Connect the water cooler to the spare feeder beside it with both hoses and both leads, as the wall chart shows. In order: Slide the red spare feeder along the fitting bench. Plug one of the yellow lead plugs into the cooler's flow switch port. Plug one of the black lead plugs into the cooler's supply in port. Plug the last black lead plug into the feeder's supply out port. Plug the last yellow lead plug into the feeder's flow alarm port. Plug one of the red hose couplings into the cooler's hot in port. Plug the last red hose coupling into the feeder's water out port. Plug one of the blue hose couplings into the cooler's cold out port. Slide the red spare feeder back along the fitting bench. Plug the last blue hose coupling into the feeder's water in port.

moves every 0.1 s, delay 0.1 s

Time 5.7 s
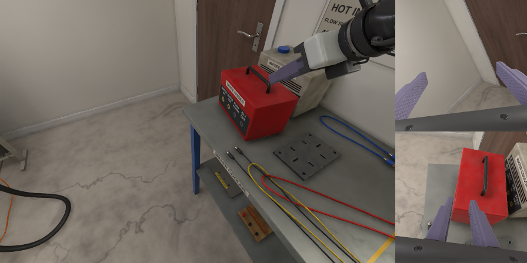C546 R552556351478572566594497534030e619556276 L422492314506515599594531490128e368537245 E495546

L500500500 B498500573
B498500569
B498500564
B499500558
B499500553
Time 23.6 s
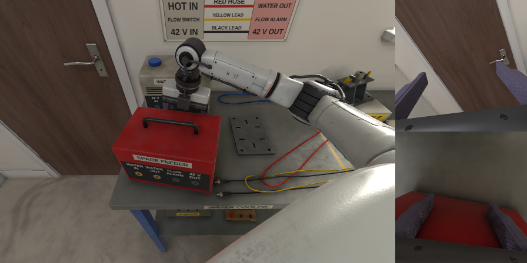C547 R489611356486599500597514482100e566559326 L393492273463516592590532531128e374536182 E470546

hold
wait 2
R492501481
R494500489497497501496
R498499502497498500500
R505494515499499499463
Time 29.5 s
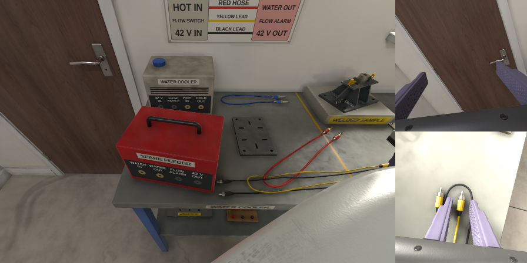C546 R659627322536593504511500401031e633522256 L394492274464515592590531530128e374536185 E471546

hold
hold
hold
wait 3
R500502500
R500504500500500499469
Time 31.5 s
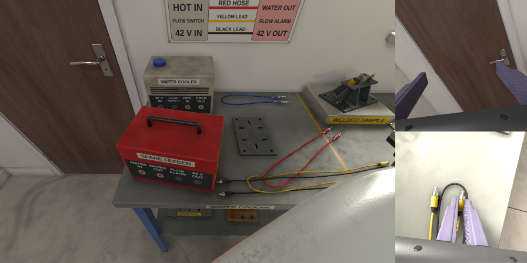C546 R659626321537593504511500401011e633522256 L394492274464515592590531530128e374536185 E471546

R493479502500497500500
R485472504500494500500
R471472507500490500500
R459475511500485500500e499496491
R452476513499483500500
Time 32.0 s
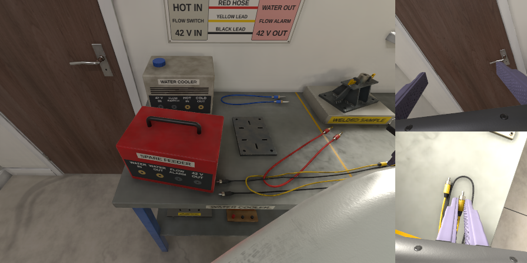C546 R649614324536593509523500403011e632518252 L394492274464515592590531530128e374536185 E471546

R451477513499482501500
R450480514500482501500
R449482516500482501500
R448486518500482500500
R448489519500482500500
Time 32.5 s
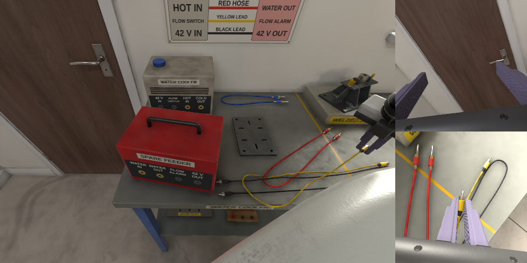C546 R622603332531593520554500416011e632517253 L394493274464515592590531530128e374537185 E471546

R448493521500482501500e501513528
R448496522500482501500
R448497523500482500500
R448498523500482500500
R448499523500482500500
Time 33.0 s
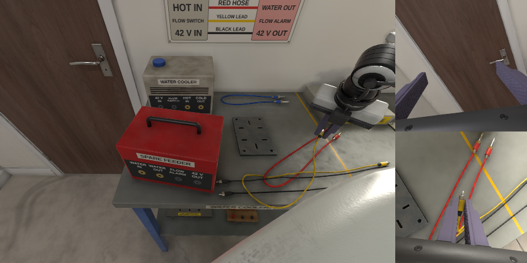C546 R593599344522593529579500439011e631523270 L394492274464515592590531530128e374536185 E471546

R448499523500483501500
R448499524500483501500
R448499524501484500500
R448501524501485500500
R448502524500486500500
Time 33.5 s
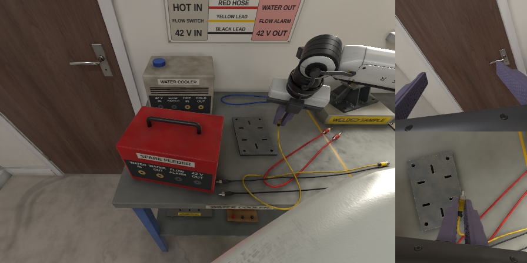C546 R565599356512593534594500467011e623535293 L394492274464515592590531530128e374536185 E471546

R449504525500487501500
R450506526501488501500e467516533
R450507525501489500500
R450506523501490500500
R449507520501492501500
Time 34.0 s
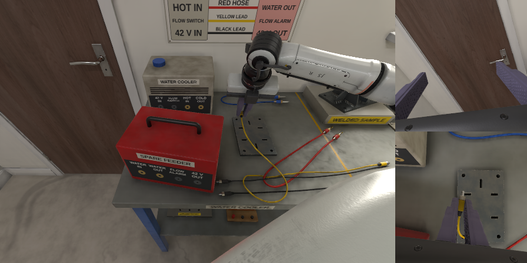C546 R537601370504593535599499490011e605546314 L394492274464515592590531530128e374536185 E471546

R448507517501494501500
R447508513
R446508510501498500500
R446507509
R447508508
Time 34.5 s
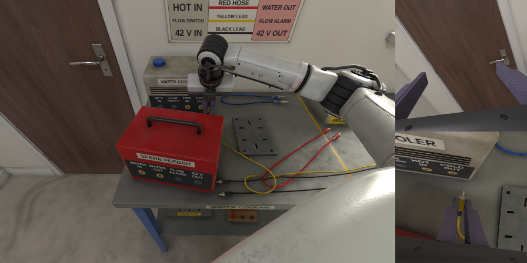C546 R508605378501593536600499498011e580552326 L394492274464515592590531530128e374536185 E471546

R449508508
R452508508
R460507508
R469506508
R479504506
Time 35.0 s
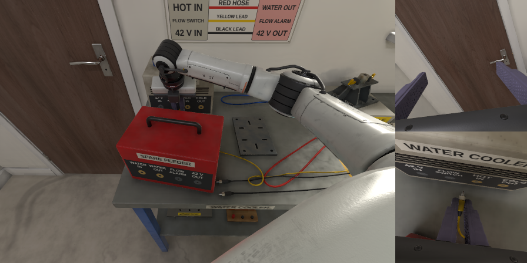C546 R483609382501593536600499498011e553554329 L394492274464515592590531530128e374536185 E471546

R487503503
R494501502
hold
R500500500
hold
hold
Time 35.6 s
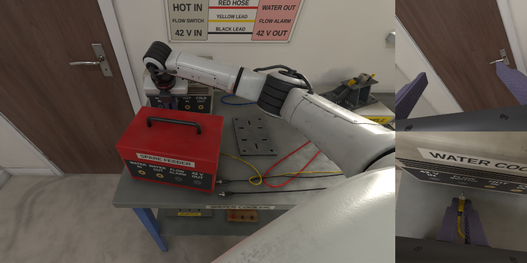C546 R478610383501593536600500498011e546554329 L394492274464515592590531530128e374536185 E471546

hold
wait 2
R499506505500497500500
R499510509500495500500
R499508509
R499503508500499501500
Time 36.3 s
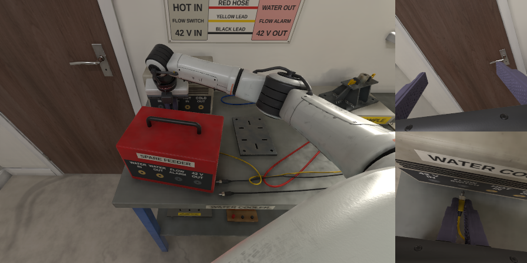C546 R477613385499593536600500503011e546554328 L394492274464515592590531530128e374536185 E471546

R500500508
R500499508
R500500508
R500500510
R500500512
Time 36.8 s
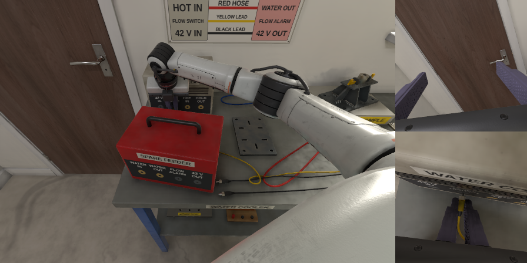C546 R477613389499594535600500503011e544554329 L394492274464515592590531530128e374537185 E471546

R500500513
R500501513
hold
hold
hold
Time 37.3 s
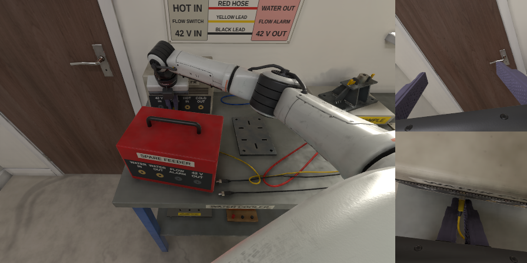C546 R477613390499594534600500503011e542553329 L394492274464515592590531530128e374537185 E471546

R500501508
R500500504
R500500499
R500500498
hold
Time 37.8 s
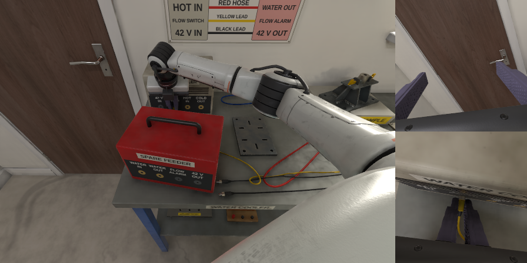C546 R477613389499593536600500503011e544554328 L394492274464515592590531530128e374536185 E471546

hold
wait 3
R500500499500500500519
R500500500
hold
hold
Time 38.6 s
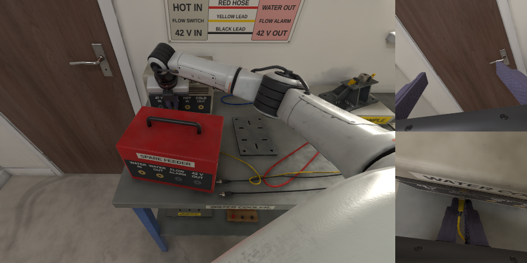C546 R477613390499593537600500503011e544554328 L394492274464515592590531530128e374536185 E471546

hold
hold
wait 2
R500493498
R501485494
R506477490499499500500
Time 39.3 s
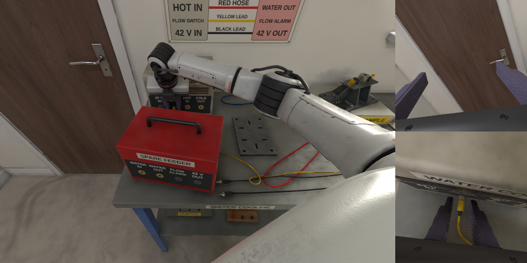C546 R477612389499593537600500503030e544554328 L394492274464515592590531530128e374536185 E471546

R514473487
R529477485498499499500
R543484483498497499500
R550489483498495500500
R552491483497492500500
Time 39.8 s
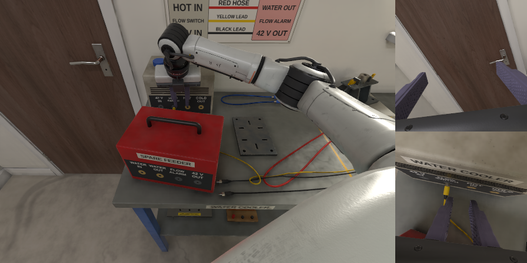C546 R489600382498594535600500506030e559550330 L394492274464515592590531530128e374537185 E471546

R552492483497488499500
R551493482498485499500
R551494482499483499500
R551494481499480500500
R549495478499477500500
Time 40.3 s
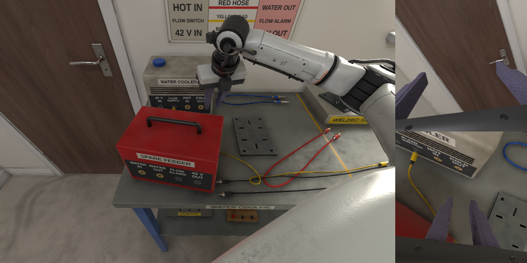C546 R517596373490594532596500529030e591548322 L394492274464515592590531530128e374537185 E471546

R544496475499476499500
R535499470499474499500
R527501466499473500500
R517503464499473500500
R510505463499473500500
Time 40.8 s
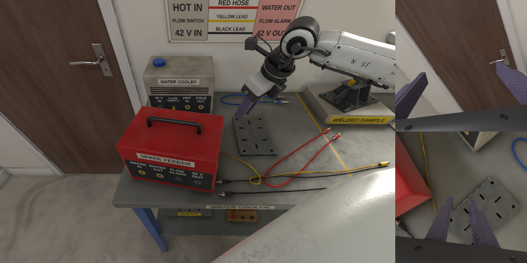C546 R538594358477594524573500569030e617539302 L394492274464515592590531530128e374537185 E471546

R506507461499473500500
R504508460499473500500
R500511460499473500500
R495515459500473500500
R487521460500474500500
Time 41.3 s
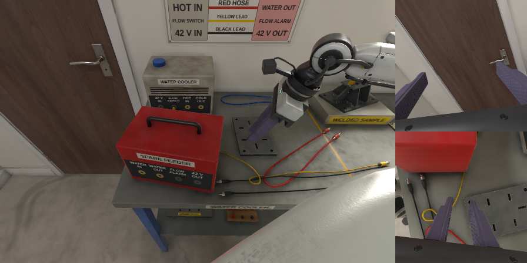C546 R541598337469594510530500595030e625532289 L394492274464515592590531530128e374537185 E471546

R481527462499477501500
R481528471499482501500
R485527480500488501500
R490522488500494501500
R495516495500497500500
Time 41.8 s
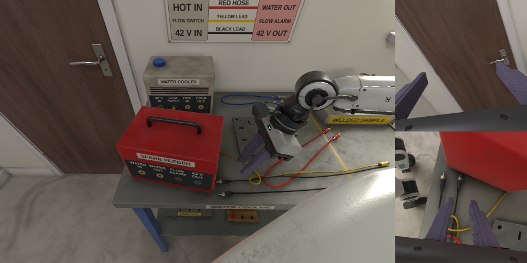C546 R533612319466594497492500600030e624534292 L394492274464515592590531530128e374536185 E471546

R498508499
hold
R500500500
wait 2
R498502496500499500500
R495504492500498500500
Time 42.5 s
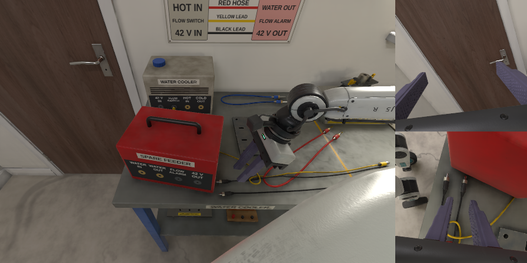C546 R531616318466594496489500599030e623536294 L394492274464515592590531530128e374536185 E471546

R492507488500497500500
R491508486500496500500
R489510484499495500500
R489512485499496500500
R491513489500497500500
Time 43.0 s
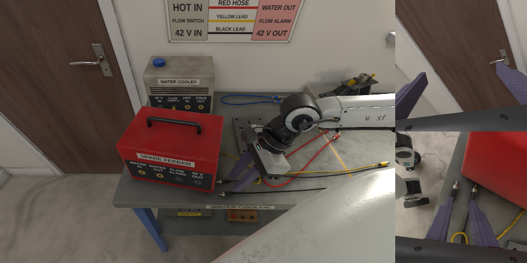C546 R527620311467594494483500599030e621539297 L394492274464515592590531530128e374536185 E471546

R493512494
R495510497
R497508499
R499505500
R500502500
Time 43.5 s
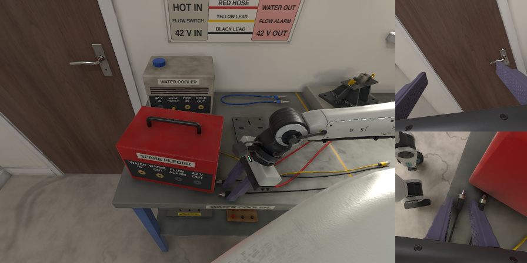C546 R524626308467594493480500598030e618544300 L394492274464515592590531530128e374536185 E471546

hold
R500500500500500501470
hold
R500500500500500500500
hold
